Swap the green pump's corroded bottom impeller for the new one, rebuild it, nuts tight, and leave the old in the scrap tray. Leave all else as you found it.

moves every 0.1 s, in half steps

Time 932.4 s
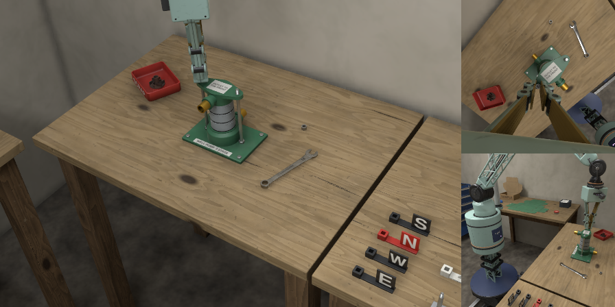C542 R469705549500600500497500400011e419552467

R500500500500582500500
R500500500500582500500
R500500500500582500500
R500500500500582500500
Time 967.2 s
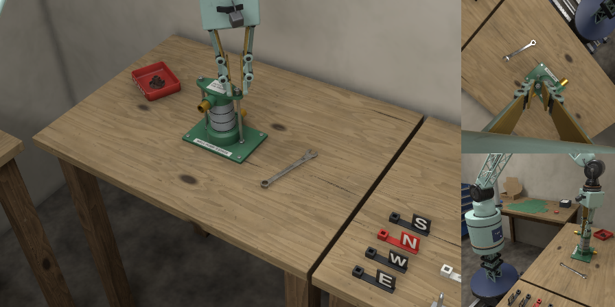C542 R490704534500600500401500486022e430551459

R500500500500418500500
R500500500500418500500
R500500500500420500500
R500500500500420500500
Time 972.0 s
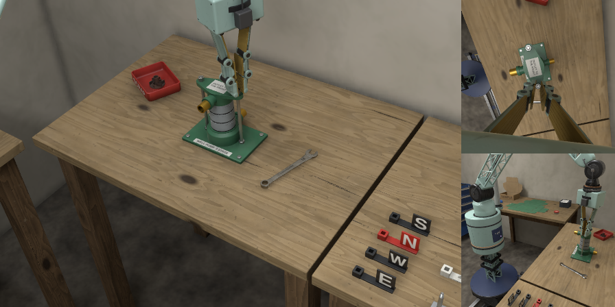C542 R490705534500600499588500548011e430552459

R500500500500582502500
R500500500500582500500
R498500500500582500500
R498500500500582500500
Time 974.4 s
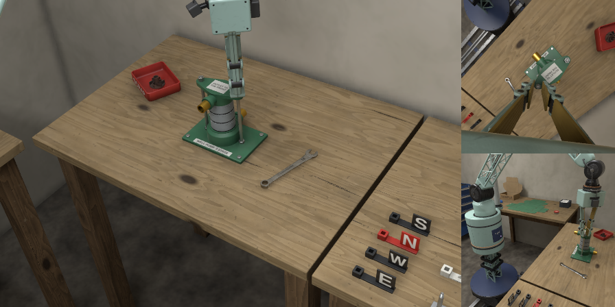C542 R490705534500600500486500599022e430551459

R500500500500418500500
R500500500500418500500
R500500500500418500500
R500500500500418500500
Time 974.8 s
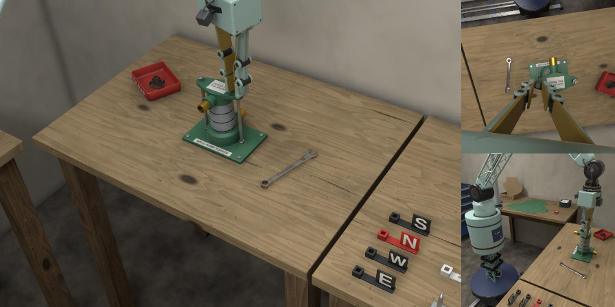C542 R490705534500600500431500572022e430551459

R500500500500420500500
R500500500500420500500
R500500500500418500500
R500500500500418500500
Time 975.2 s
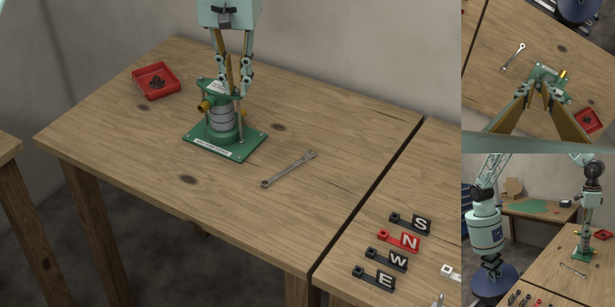C542 R490705534500600500402500519022e431551459

R500500500500418500500
R500500500500418498500
R500500500500418498500
R498500500500418500500
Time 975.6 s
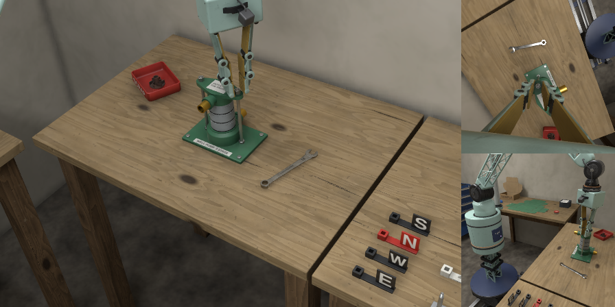C542 R490705534500600500409501458022e430551459

R500500500500420500500
R500500500500420500500
R500500500500418500500
R500500500500418500500
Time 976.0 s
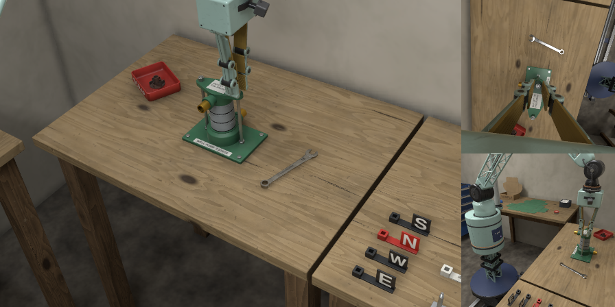C542 R490705534500600500450500413022e430551459

R500500500500418500500
R500500500500418500500
R500500500500424500500
R500500500500452500500
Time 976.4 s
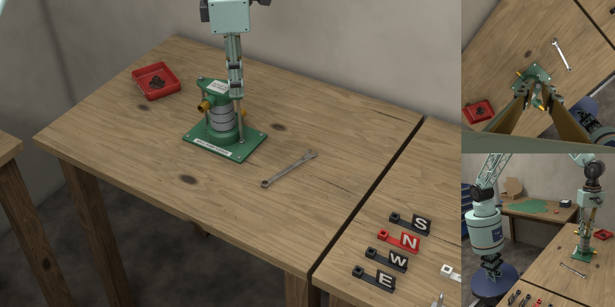C542 R490705534500600500505500400022e431552459

hold
hold
hold
R500500500500500500478
hold
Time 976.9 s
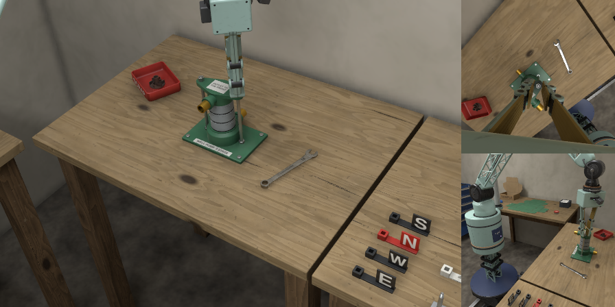C542 R490705534500600500508500400022e431552459

hold
hold
hold
hold
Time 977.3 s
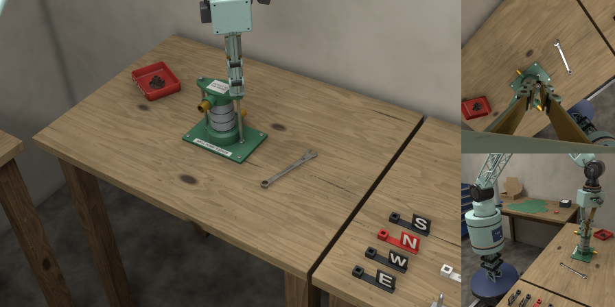C542 R490705534500600500508500400012e431552459

R500498500500506500500
R500498500500534500500
R500498500500564500500
R500498500500578500500
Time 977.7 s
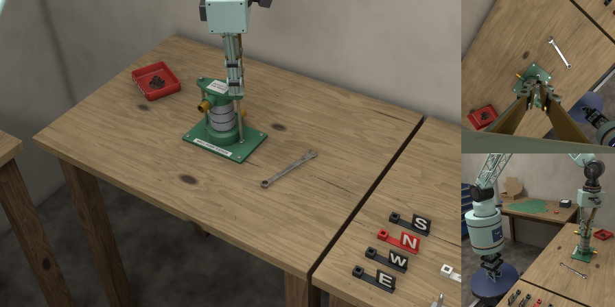C542 R490705534500600500483500401011e431552459

R500500500500578500500
R500500500500578500500
R500500500500580500500
R500500500500580500500
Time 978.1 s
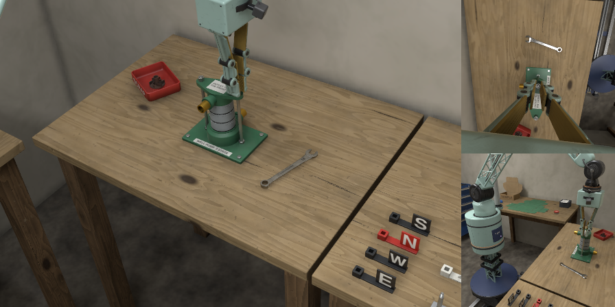C542 R490705534500600500430500428011e430552459

R500500498500580500500
R500500498500580500500
R500500498500580500500
R500500498500578500500
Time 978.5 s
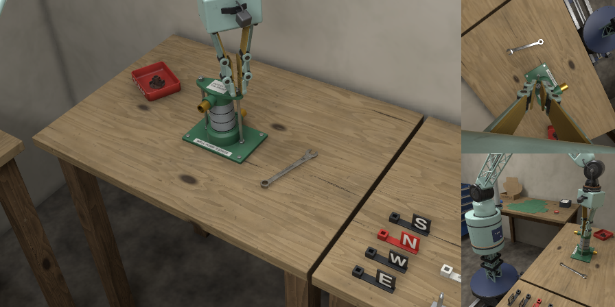C542 R490705534500600501402500480011e430551459

R500500498500578500500
R500500498498580500500
R500500498498580502500
R500500498500578502500
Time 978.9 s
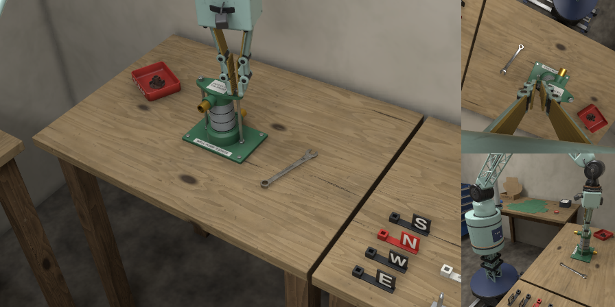C542 R490705534501600500405501532011e431552459

R498500498500580500500
R498500498500580500500
R498500498500582500500
R498500498500580500500
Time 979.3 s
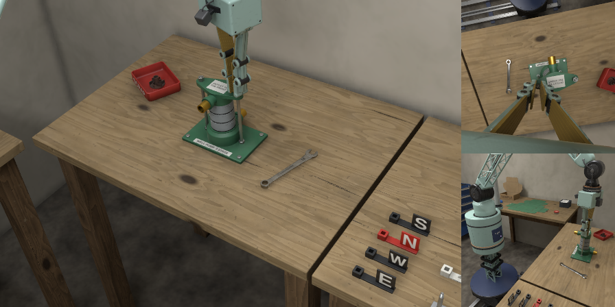C542 R490705534501600500447500585011e430552459

R498500498500572502500
R498500498500566502500
R498500498500564502500
R498498500500564500500
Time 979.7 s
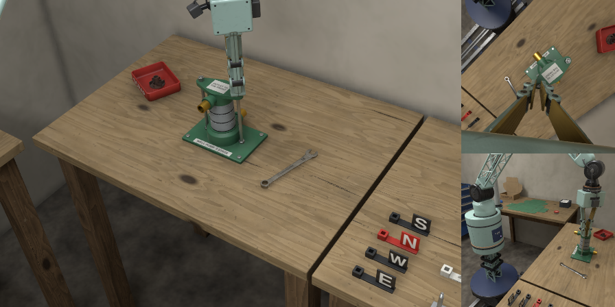C542 R490705534500600500497500600011e431552459

R498498500500564500500
R498498500500564500500
R498498500500564502500
R498498500500564502500
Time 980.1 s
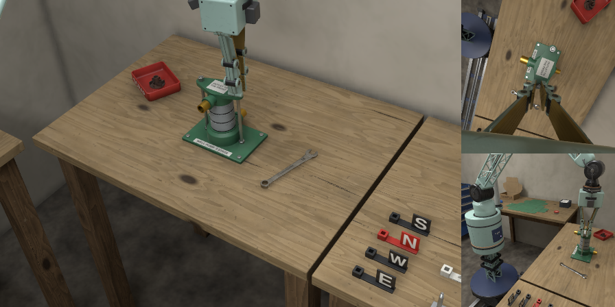C542 R490705534500600500544500590011e431552459

R498498500500564500500
R498498500500564500500
R498498500500564500500
R498498500500564502500
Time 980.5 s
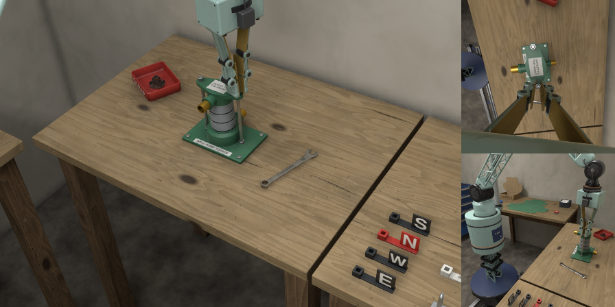C542 R490705534500600499581500559011e430552459

R498498500500564502500
R498498500500562500500
R498498500500562500500
R498498500500564500500
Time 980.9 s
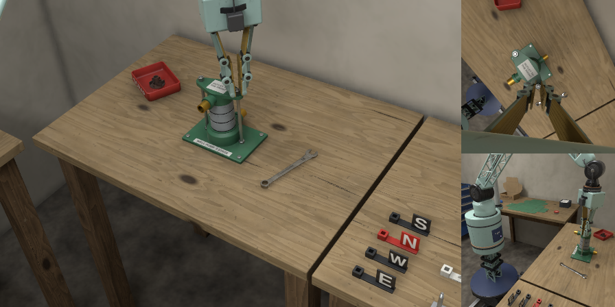C542 R490705534500600499599500516012e431552459

R500500500500484500500
hold
R500500500
hold
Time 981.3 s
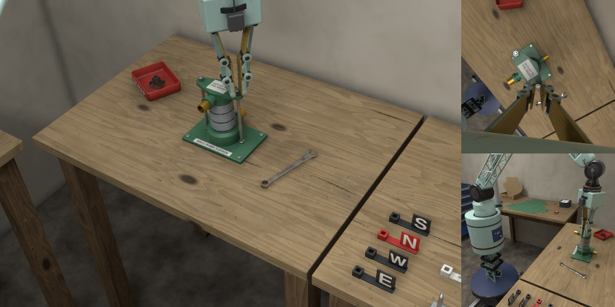C542 R490705534500600499597500524012e430552459

hold
R500500500500502500510
R500500500500502500509
hold
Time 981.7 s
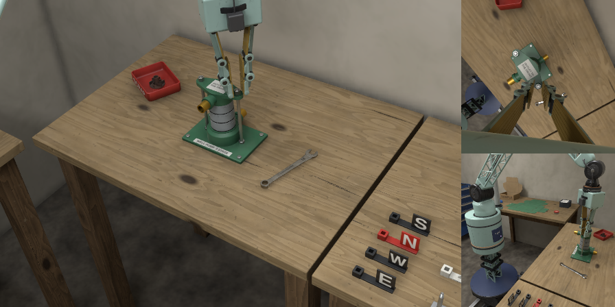C542 R490705534500600500597500523021e431552459

hold
R500496500
R500486500
R502476498500496500500
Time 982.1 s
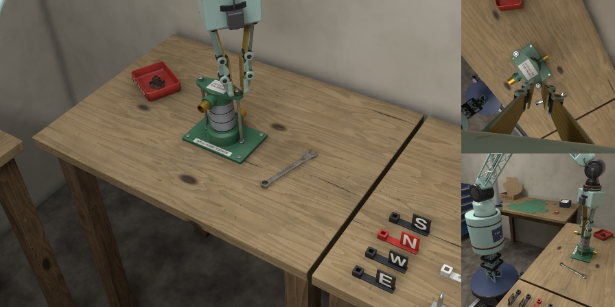C542 R490703534500600500597500523021e430551459

R509472491500482500500
R520476481500464500500
R534490469500448500500
R545504459500438500507
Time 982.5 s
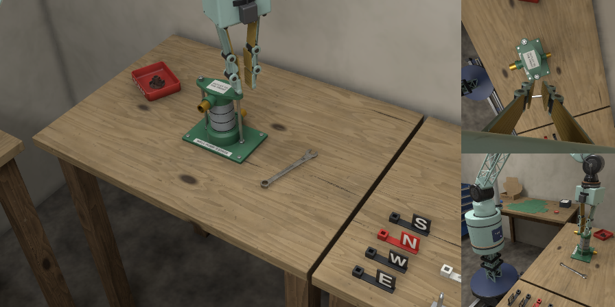C542 R495699529501600500586499551021e431549455

R548518455500432502500
R546526455498432500500
R543534460498432498500
R539540462500432498506
